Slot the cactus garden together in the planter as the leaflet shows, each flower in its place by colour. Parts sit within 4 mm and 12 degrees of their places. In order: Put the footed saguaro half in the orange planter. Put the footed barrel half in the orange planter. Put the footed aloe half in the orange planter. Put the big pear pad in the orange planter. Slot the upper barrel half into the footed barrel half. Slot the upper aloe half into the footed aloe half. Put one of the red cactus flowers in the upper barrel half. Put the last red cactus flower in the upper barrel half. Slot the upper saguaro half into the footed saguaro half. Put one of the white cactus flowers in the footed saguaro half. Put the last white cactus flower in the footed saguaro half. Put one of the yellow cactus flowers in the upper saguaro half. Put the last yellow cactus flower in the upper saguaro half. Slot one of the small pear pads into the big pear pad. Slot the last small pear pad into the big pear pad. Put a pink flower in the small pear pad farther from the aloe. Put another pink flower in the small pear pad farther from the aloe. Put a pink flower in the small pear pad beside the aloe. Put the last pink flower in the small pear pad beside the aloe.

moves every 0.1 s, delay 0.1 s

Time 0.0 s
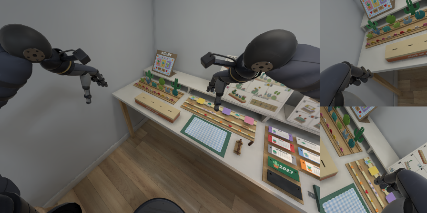C543 R550565328500600500514500599096t515488623i521606624m504606625r487607622l472604602e618542274 L434564337500600500486500401096t515512623i521394624m504394625r487393622l472396602e372558278 E508543

hold
R500498500 L500498500
R500492500e500493500 L500493500e500493500
R500485500e500485500 L500485500e500485500
R500479499e500480500 L500479499e500480501
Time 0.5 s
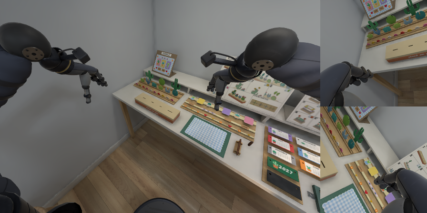C543 R550564328500600500514500599096t515488623i521606624m504606625r487607622l472604602e618543274 L434563337500600500486500401096t515512623i521394624m504394625r487393622l472396602e372559278 E508543

R500476499e499479500 L500476499e502481502
R500479500e499481500 L501479500e502483502
R500483500e500484500 L501483500e501484501
R500484500e500484500 L500484500e500484500
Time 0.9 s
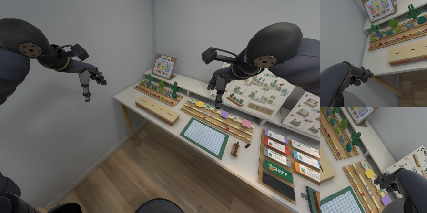C543 R550562328500600500514500599096t515488623i521606624m504606625r487607622l472604602e618541274 L434561337500600500486500401096t515512623i521394624m504394625r487393622l472396602e372558280 E508543

R500485500e500484500 L499485500e499484499
R500485500e500485500 L499484500e500484499
R500484500e500485500 L500484500e501485500
R500484500e500484500 L501484500e500484500
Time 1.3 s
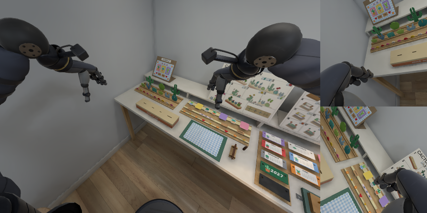C543 R550562328500600500514500599096t515488623i521606624m504606625r487607622l472604602e618542274 L434561337500600500486500401096t515512623i521394624m504394625r487393622l472396602e372558279 E508543

R500485500e500484500 L500485500e500484499
R500484500e501484500 L500484500e500483499
R500481499e501481500 L500481499e500481500
R500480499e501479499 L500479499e499478499
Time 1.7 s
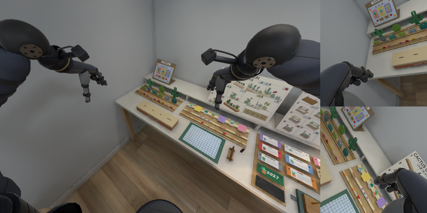C543 R550563328500600500514500599096t515488623i521606624m504606625r487607622l472604602e618542274 L434562337500600500486500401096t515512623i521394624m504394625r487393622l472396602e372559279 E508543

R501483500e501482499 L500483500e499481498
R501489500e501487500 L500489500e498485497
R500496500e501495500
Re500499500
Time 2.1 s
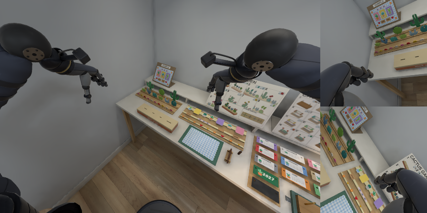C543 R550565328500600500514500599096t515488623i521606624m504606625r487607622l472604602e618543274 L434564337500600500486500401096t515512623i521394624m504394625r487393622l472396602e372559279 E508543

hold
hold
hold
B500500502
B500500509
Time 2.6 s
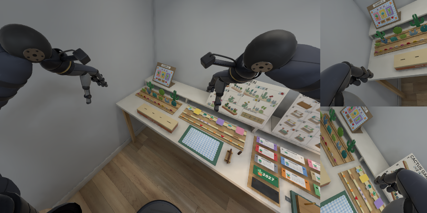C543 R550565328500600500514500599096t515488623i521606624m504606625r487607622l472604602e618542274 L434564337500600500486500401096t515512623i521394624m504394625r487393622l472396602e372559278 E508543

L500500500 B500500522
B500500536
R497499500 L497500499 B500500547
B500500556
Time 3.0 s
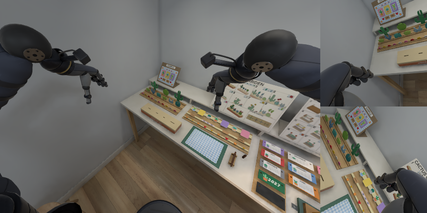C543 R550565328500600500514500599096t515488623i521606624m504606625r487607622l472604602e618542274 L434564337500600500486500401096t515512623i521394624m504394625r487393622l472396602e371559279 E508543

R498500500 L498500499 B500500565
B500500571
R500500500 B500500575
B500500576
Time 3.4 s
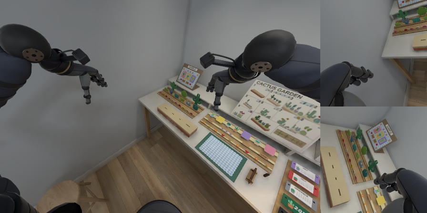C543 R550565328500600500514500599096t515488623i521606624m504606625r487607622l472604602e616542278 L434564337500600500486500401096t515512623i521394624m504394625r487393622l472396602e370559274 E508543

B500500576
B500500573
B500500568
B500500561
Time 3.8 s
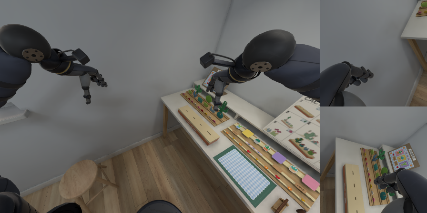C543 R550565328500600500514500599096t515488623i521606624m504606625r487607622l472604602e618542274 L434564337500600500486500401096t515512623i521394624m504394625r487393622l472396602e372559278 E508543

B500500551
B500500540
B500500529
R502500499 B500500517
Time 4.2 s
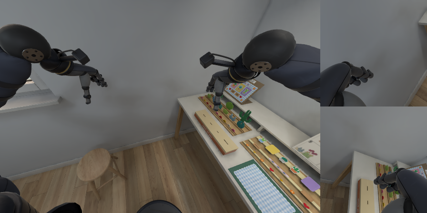C543 R550565328500600500514500599096t515488623i521606624m504606625r487607622l472604602e618542275 L434564337500600500486500401096t515512623i521394624m504394625r487393622l472396602e372559278 E508543

L502500501 B502500506
B511500502
R502500501 L502500501 B524500503
B536500507
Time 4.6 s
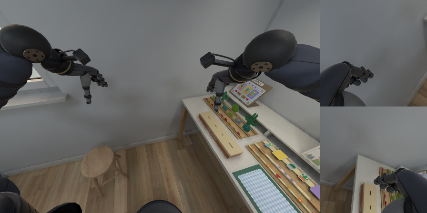C543 R550564329500600500514500599096t515488623i521606624m504606625r487607622l472604602e618542276 L434564337500600500486500401096t515512623i521394624m504394625r487393622l472396602e372559280 E508543

B547500510
L500502506 B555501512
B561501513
B563501513
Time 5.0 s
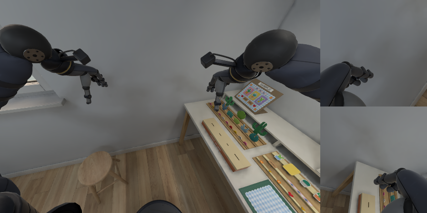C543 R550565328500600500514500599096t515488623i521606624m504606625r487607622l472604602e618542274 L434564337500600500486500401096t515512623i521394624m504394625r487393622l472396602e372559279 E508543

B562501512
B558501512
B552501511
B543500509
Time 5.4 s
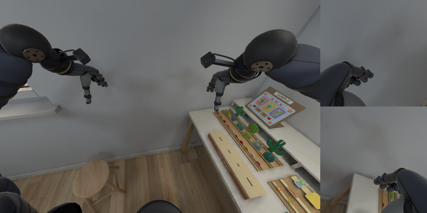C543 R550565328500600500514500599096t515488623i521606624m504606625r487607622l472604602e618542274 L434564337500600500486500401096t515512623i521394624m504394625r487393622l472396602e372559278 E508543

B532500506
B520500504
B508500501
B501500495
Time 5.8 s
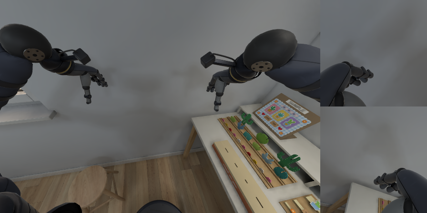C543 R550565328500600499514501599096t515488623i521606624m504606625r487607622l472604602e618542273 L434564337500600499486499401096t515512623i521394624m504394625r487393622l472396602e372558277 E508543

B500500488
B502500479
R502501502 B504500471
B505500463
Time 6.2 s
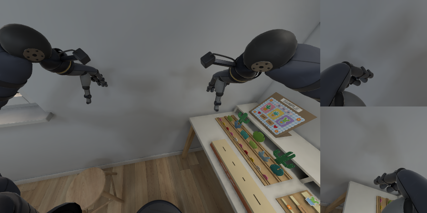C543 R551564329500600500514500599096t515488623i521606624m504606625r487607622l472604602e620542274 L434564337500600500486500401096t515512623i521394624m504394625r487393622l472396602e373559281 E508543

R502501501 L502500502 B505500457
L502499499 B506500450
B507500444
B507500438
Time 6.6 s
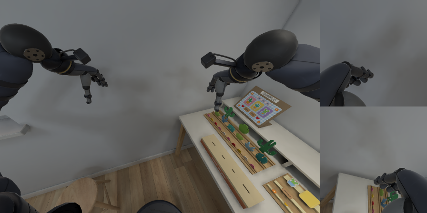C543 R551565328500600500514500599096t515488623i521606624m504606625r487607622l472604602e619542274 L434564337500600500486500401096t515512623i521394624m504394625r487393622l472396602e372559279 E508543

B508499433
B509499429
R502500500 L501500501 B510499425
B510499422
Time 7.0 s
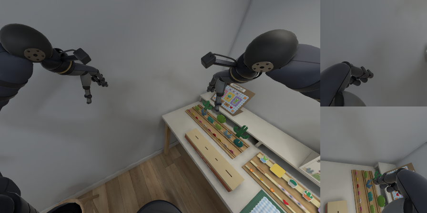C543 R551565328500600500514500599096t515488623i521606624m504606625r487607622l472604602e619542274 L435564337500600500486500401096t515512623i521394624m504394625r487393622l472396602e372559279 E508543

B510499419
L501500499 B510499418
R500500499 B511499417
B511499417
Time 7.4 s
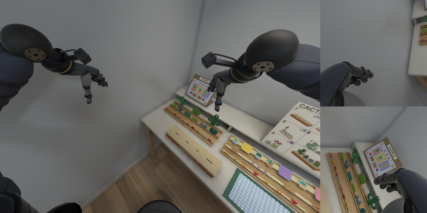C543 R551565328500600500514500599096t515488623i521606624m504606625r487607622l472604602e619542274 L435564337500600500486500401096t515512623i521394624m504394625r487393622l472396602e372559279 E508543

B510499417
B510499418
B510499421
B510499424
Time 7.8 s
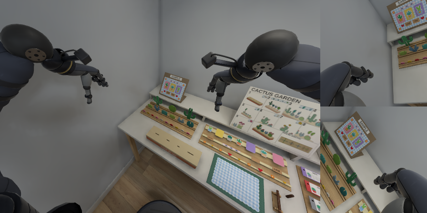C543 R551565328500600500514500599096t515488623i521606624m504606625r487607622l472604602e619542274 L435564337500600500486500401096t515512623i521394624m504394625r487393622l472396602e372559279 E508543

B509499427
B508499431
B508499437
B507499442
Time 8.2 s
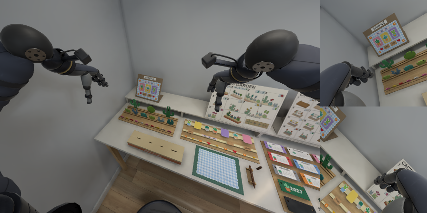C543 R551565328500600500514500599096t515488623i521606624m504606625r487607622l472604602e619542273 L435564337500600500486500401096t515512623i521394624m504394625r487393622l472396602e372559279 E508543

B506499448
L499499499 B506499455
B505499462
R498500500 B504499469
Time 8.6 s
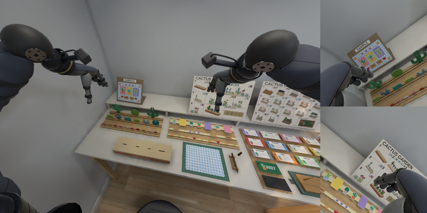C543 R551565328500600500514500599096t515488623i521606624m504606625r487607622l472604602e618542274 L435564337500600500486500401096t515512623i521394624m504394625r487393622l472396602e372559279 E508543

L499500499 B503500476
B502500484
R499499500 L498500499 B501500492
hold
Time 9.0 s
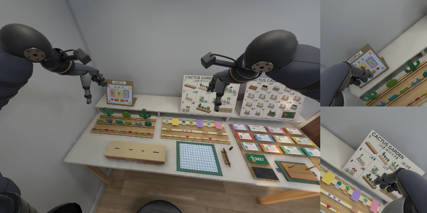C543 R551565328500600500514500599096t515488623i521606624m504606625r487607622l472604602e618542274 L434564337500600500486500401096t515512623i521394624m504394625r487393622l472396602e372559279 E508543

hold
hold
hold
hold
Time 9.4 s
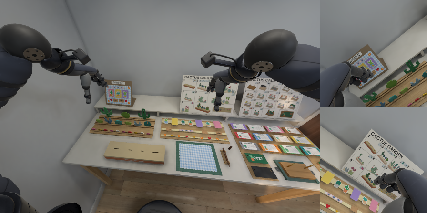C543 R551565328500600500514500599096t515488623i521606624m504606625r487607622l472604602e619542274 L434564337500600500486500401096t515512623i521394624m504394625r487393622l472396602e372559279 E508543

E499499
E493497
E486494
E486493
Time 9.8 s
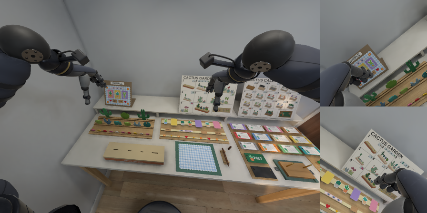C542 R549565329500600500512500599096t515488623i521606624m504606625r487607622l472604602e618542276 L433564336500600500488500401096t515512623i521394624m504394625r487393622l472396602e371559277 E507542

hold
hold
hold
hold
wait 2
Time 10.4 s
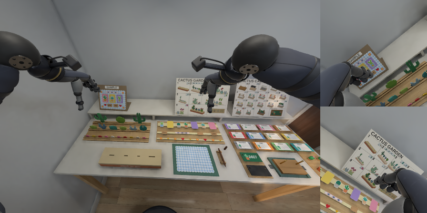C541 R545565331500600500508500600096t515488623i521606624m504606625r487607622l472604602e615543281 L428564333500600500492500400096t515512623i521394624m504394625r487393622l472396602e369559271 E505541

hold
Lm500503500
Li498500500m500520498r500513502l500503502
Li496500500m500547483r500546492l502524507
Li495500500m502556459r502562468l506556494
Lm502541454r503551450l507562465
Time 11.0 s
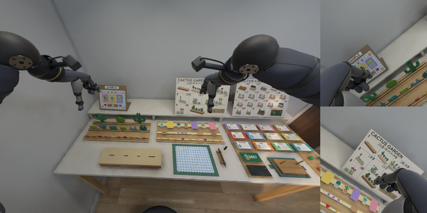C541 R545565331500600500508500600096t515488623i521606624m504606625r487607622l472604602e615543281 L428564333500600500492500400086t515512623i518395624m504428617r487424620l473410608e369559271 E505541

Li498500500m502517466r502523453l505539452
Lr501505474l501511465
Lr500500491l500498486
Lt500499500i500502500r500499497l500499495
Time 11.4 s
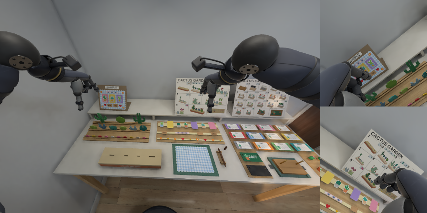C541 R545565331500600500508500600096t515488623i521606624m504606625r487607622l472604602e615543281 L428564333500600500492500400072t515512623i516395624m506456575r490460568l478461563e369559271 E505541

L500505503499502499500t500490501i500510501m500500499l501500497
L500513508499504497500t500488501i500511501r500500499
L499523514498507495500t500485501i500515501
L498531519497510493500t500487500i500514500
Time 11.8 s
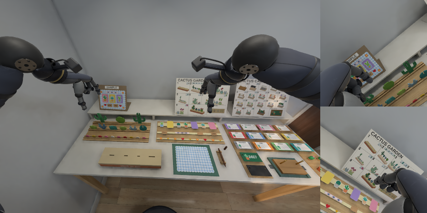C541 R545565331500600500508500600096t515488623i521606624m504606625r487607622l472604602e615543281 L428568335503600499487499401056t515502624i516405625m506456574r490460566l479461560e368560270 E505541

L498537523496511492500t499487500i499513500
L499540525496512492500t499487500i499512500
L499541526497513491500t500487500i500512500
L499541526497513491500t500490500i500512500
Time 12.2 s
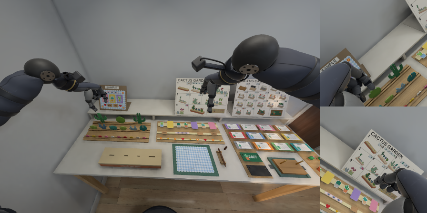C541 R545565331500600500508500600096t515488623i521606624m504606625r487607622l472604602e616543281 L428584345513599491470495405033t514487624i515422625m506456574r490460566l479461560e368565268 E505541

L499542525496513491500t500491500i500512500
L500542525496513491500t500491500i500511500
L499542526496513491500t501491500i500505500
L499542526497513492500t501496500
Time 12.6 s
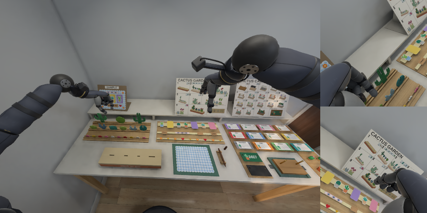C541 R545565331500600500508500600096t515488623i521606624m504606625r487607622l472604602e615543281 L428602356524595481451495413014t515475624i515435626m506457574r490460566l479461560e372574273 E505541

L500542526497513492500t501491498i502511497m500500499r500500499l500500499
L500541526496512492500t500497500i500503500m500500501r500499500l501500500
L500537524497511492500t500492498i501508498m500500499r500500499l500500499
L499532520498510493500t499503501i499496501m500500501r500500501l500500501
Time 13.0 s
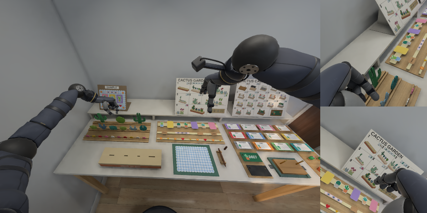C541 R545565331500600500508500600096t515488623i521606624m504606625r487607622l472604602e616543281 L428620367532590470435497424004t516468624i516442624m506457574r490460566l479461559e384583285 E505541

L499525515498508496500t500497499i500503499r500501500l499500500
L500517510498505498500t501488496i502511496m500500498r500499498l500500498
L500509505499503499500t500499500i500499500m500499500r500499500l501500500
Lt500504502i499494502m500500501r500500501
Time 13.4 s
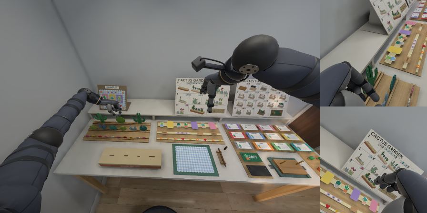C541 R545565331500600500508500600096t515488623i521606624m504606625r487607622l472604602e615543280 L428630372534586463427500432000t516461622i517448622m506457573r490460565l478461558e398585297 E505541

Lm500500501
hold
Lt500501500
L501497502501499501500
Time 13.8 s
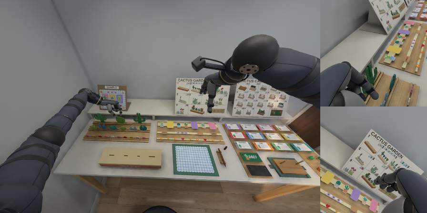C541 R545565331500600500508500600096t515488623i521606624m504606625r487607622l472604602e615543281 L428630372534587463427500432005t515468625i516439625m506456574r490460566l479461560e399585298 E505541

L504493504501497502500
L507492505502495505500
L510494506503493508500
L513496507505491510500e487498491
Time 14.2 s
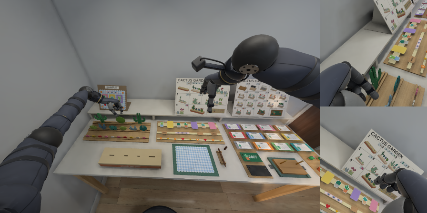C541 R545565331500600500508500600096t515488623i521606624m504606625r487607622l472604602e615543280 L430628374531589467430497428005t515468624i516439625m506456574r490460566l479461560e397585297 E505541

L515498509506489511500
L516499510506488512500
L516501510506488512500
L516501511506488512500
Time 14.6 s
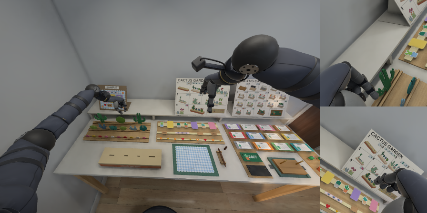C541 R545565331500600500508500600096t515488623i521606624m504606625r487607622l472604602e616543281 L436627379519596479444493417005t515468624i516439625m506456574r490460566l479461560e393584294 E505541

L516502510506488512500
L516503510506488513500
L516503510506488513500
L517504511506488512500
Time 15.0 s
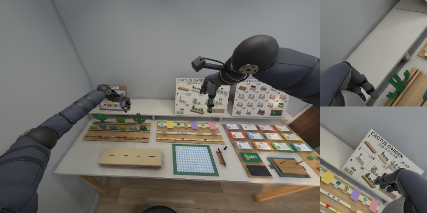C541 R545565331500600500508500600096t515488623i521606624m504606625r487607622l472604602e615543281 L442629384504599489461491408005t515468624i516439625m506456574r490460566l479461560e395583295 E505541

L516505510506488513500
L516506510506488513500
L515506510506488513500
L515508510506488513500
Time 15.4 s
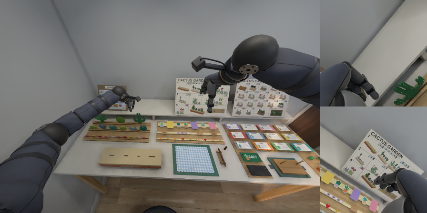C541 R545565331500600500508500600096t515488623i521606624m504606625r487607622l472604602e615543281 L449631389486599497480494402005t515468624i516439625m506456574r490460566l479461560e402583300 E505541

L515508510506488513500
L514511509505489511500
L513515509504491509500
L508517506503495506500
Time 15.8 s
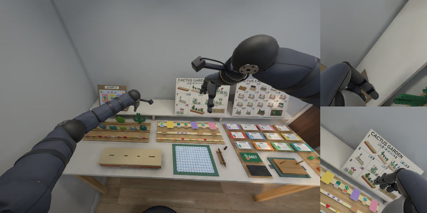C541 R545565331500600500508500600096t515488623i521606624m504606625r487607622l472604602e615543281 L454635393470595501498500400005t515468624i516439625m506456574r490460566l479461560e414585306 E505541

L503516502
L499511499
L500504499500500500500
hold
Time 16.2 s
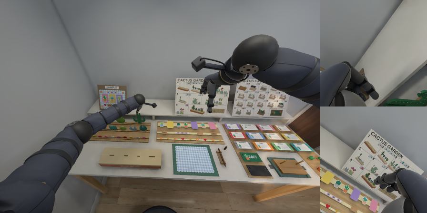C541 R545565331500600500508500600096t515488623i521606624m504606625r487607622l472604602e615543281 L455641394466594501501502400005t515468624i516439625m506456574r490460566l479461560e420588307 E505541

hold
hold
hold
L498508499
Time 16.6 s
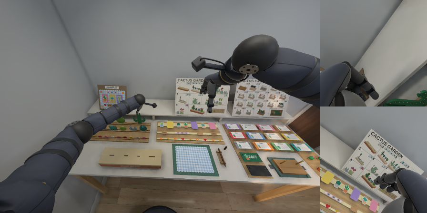C541 R545565331500600500508500600096t515488623i521606624m504606625r487607622l472604602e615543281 L456641394466594501501502400005t515468624i516439625m506456574r490460566l479461560e420588307 E505541

L496516499e500503499
L497517499
L499512499
L501507499
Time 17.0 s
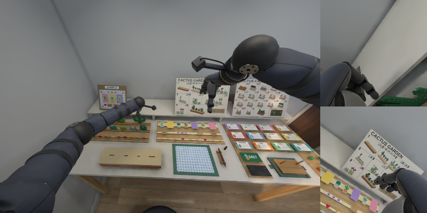C541 R545565331500600500508500600096t515488623i521606624m504606625r487607622l472604602e615543281 L455646394466594501501502400005t515468624i516439625m506456574r490460566l479461560e420589306 E505541

hold
hold
hold
Lt500496500i500504500
Lt500495500
